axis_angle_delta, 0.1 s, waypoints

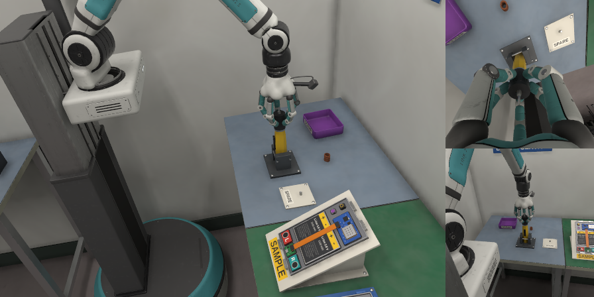R 572 -126 186, 0 0 -100, -98 -21 0, 31, tips 0 -24 146, 22 -7 146, 13 18 146, -14 19 146, -23 -8 146. Camera 382 -1022 776, 0 80 -60, 98 -11 -14

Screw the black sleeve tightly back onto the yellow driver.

position: 0.0 0.1 0.0; rotation: -0.02 -0.03 -1.00 12.9; gripper: 3.3; thumb: 0.0 0.0 0.0; index: 0.1 0.0 0.0; middle: 0.1 0.2 0.0; ring: 0.0 0.1 0.0; little: 0.0 0.1 0.0
